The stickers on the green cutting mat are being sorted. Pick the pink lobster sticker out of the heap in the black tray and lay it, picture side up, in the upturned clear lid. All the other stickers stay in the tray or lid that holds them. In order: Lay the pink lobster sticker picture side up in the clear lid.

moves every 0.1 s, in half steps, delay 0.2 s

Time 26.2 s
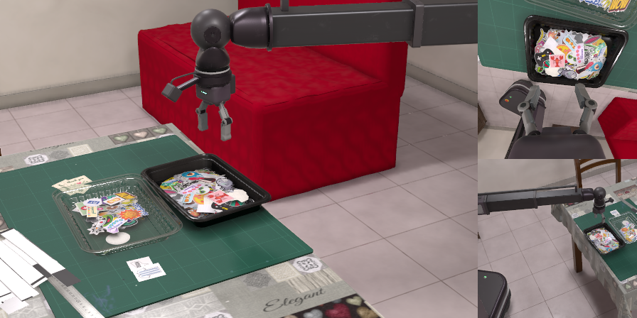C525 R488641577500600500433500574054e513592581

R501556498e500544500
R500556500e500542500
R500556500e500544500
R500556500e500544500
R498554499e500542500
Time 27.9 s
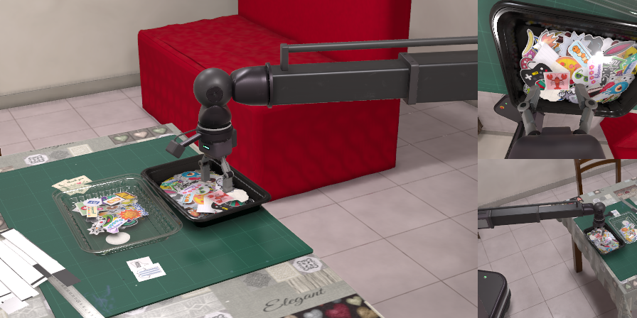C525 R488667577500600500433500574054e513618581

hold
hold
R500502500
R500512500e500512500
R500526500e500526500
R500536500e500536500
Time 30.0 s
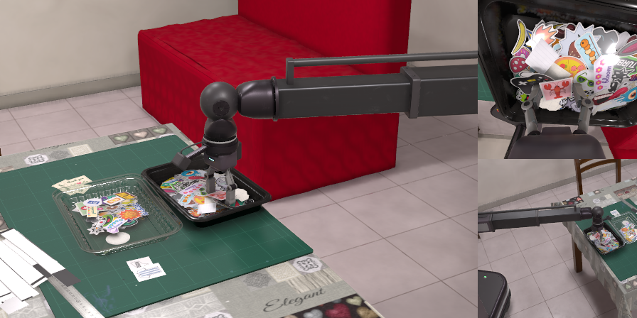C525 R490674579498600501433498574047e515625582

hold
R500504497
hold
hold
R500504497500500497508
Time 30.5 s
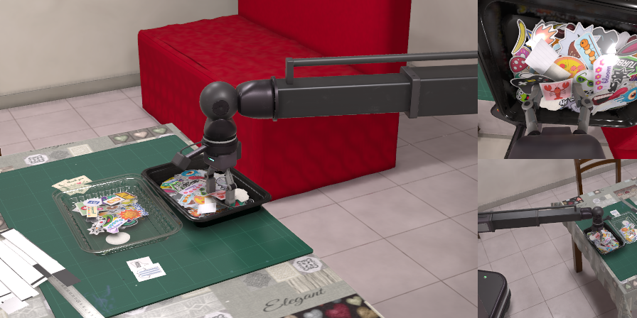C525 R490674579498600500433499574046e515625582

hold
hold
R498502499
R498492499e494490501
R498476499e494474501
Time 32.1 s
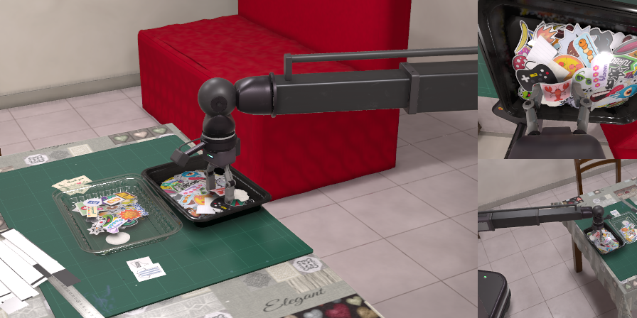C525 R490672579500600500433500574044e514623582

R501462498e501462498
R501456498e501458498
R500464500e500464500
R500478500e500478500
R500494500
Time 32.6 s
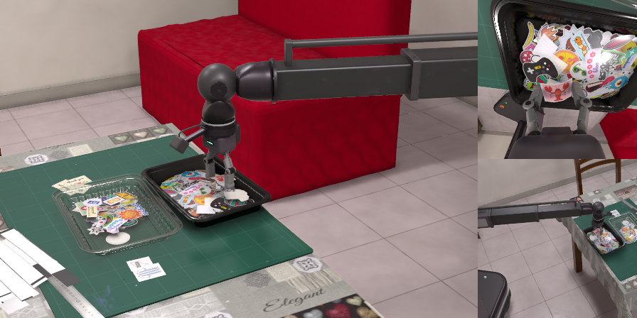C525 R490664578500600500433500574044e515616582

hold
hold
hold
R492500494500504500500
R482500487499510502500
R472500477499516502500
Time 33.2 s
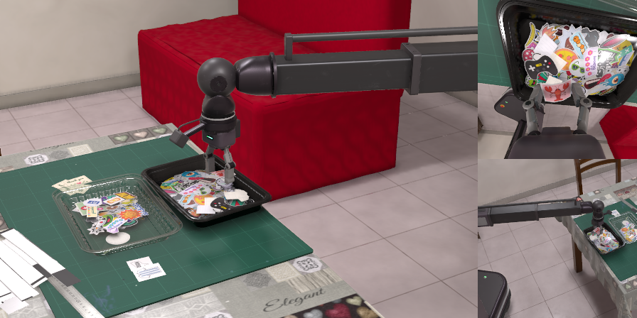C525 R490662578500600500433500575044e515613582

R464500471500520503500
R456500465499526504500
R450500460498530503500
R447500457498532503500
R447500455499532504500
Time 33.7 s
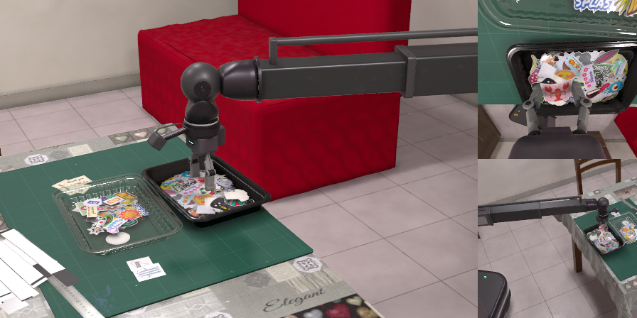C525 R480662571497600500449499586044e507613576

R448500456499532504500
R449500459498532503500
R449500459498532503500
R447500457498530503500
R453500462499526504500
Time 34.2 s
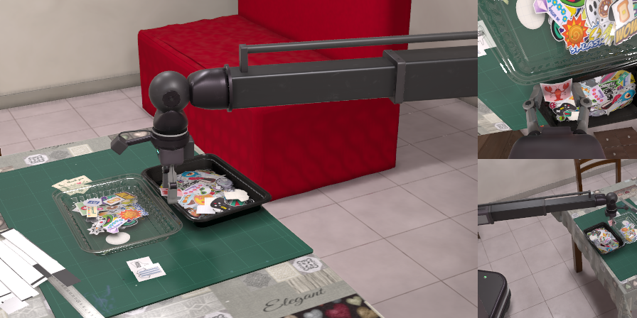C525 R466662559494600499478499597044e494613566

R461500468499524504500
R472500477498518503500
R481500486499512502500
R490500493
hold
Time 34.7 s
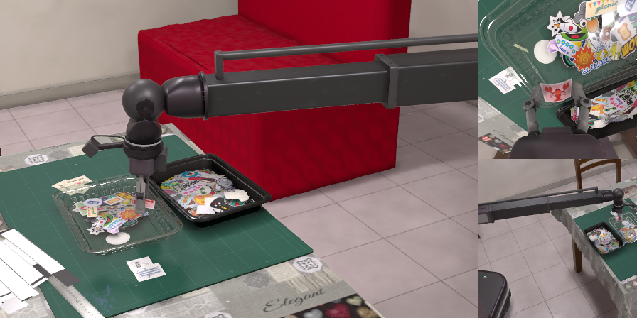C525 R455662550491600500499500600044e484613557

hold
hold
R500504500
R500516500e500518500
R500534500e500532500
R498546499e498542499
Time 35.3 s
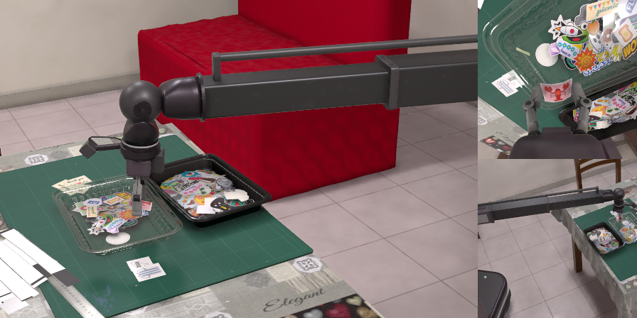C525 R455663550491600500501500600044e483614556

R498550499e498546499
R501542498e500542500
R501528498e503528500
R500510500
hold
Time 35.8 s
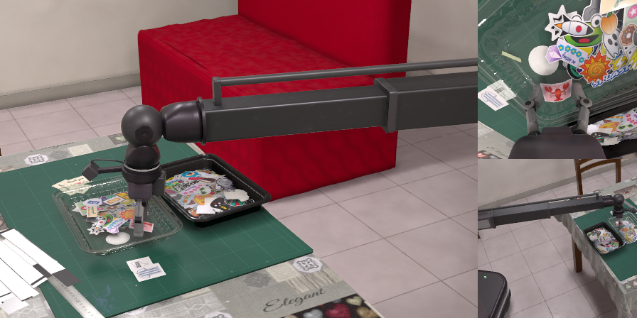C525 R455674550491600500501500600044e483625556

hold
hold
R500500500500500500509
hold
hold
hold
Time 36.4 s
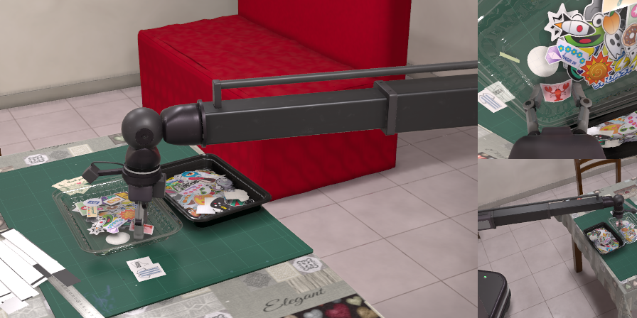C525 R454675550491600500501500600045e483626556

hold
hold
R500498500
R500486500e500486500
R500470500e500470500
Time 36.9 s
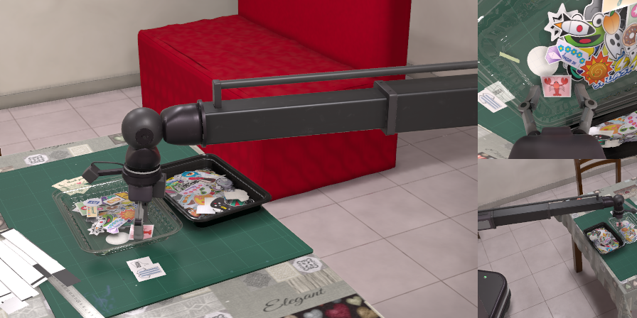C525 R454675550491600500501500600053e483626556

R501454498e501460498
R501444498e503456500
R500442500e503456500
R500442500e502456501
R500446500e500456500
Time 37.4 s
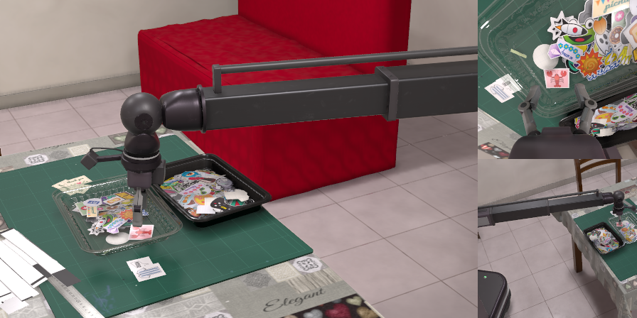C525 R455666550491600500501500600053e483618556

R500458500e497458500
R500476500e497476500
hold
hold
hold
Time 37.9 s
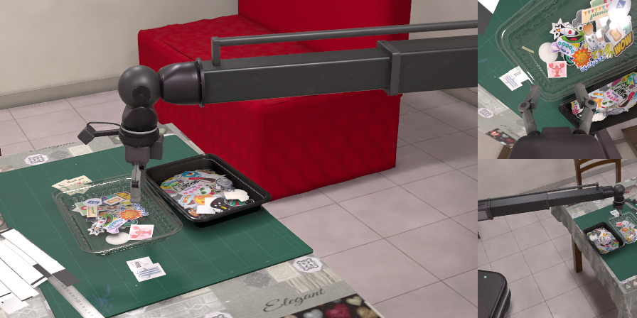C525 R455655550491600500501500600053e483607556

hold
hold
hold
hold
hold
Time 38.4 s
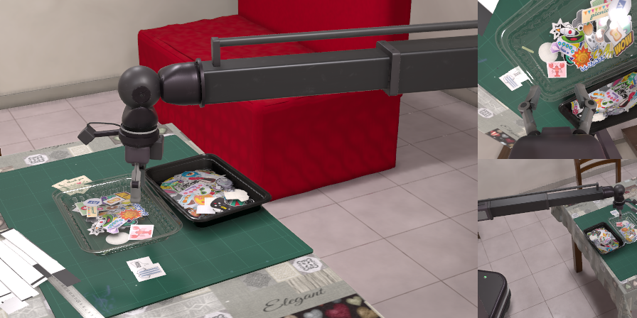C525 R455656550491600500501500600053e483607556

hold
hold
hold
hold
hold
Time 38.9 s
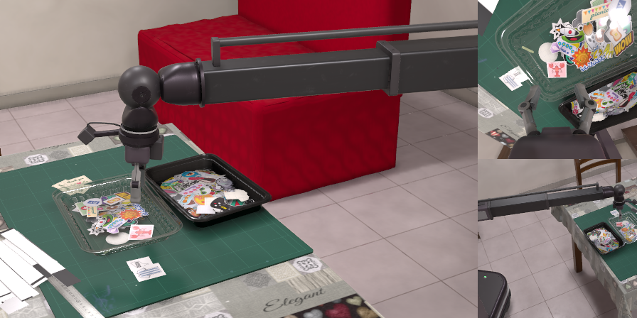C525 R455656550491600500501500600053e483607556

done
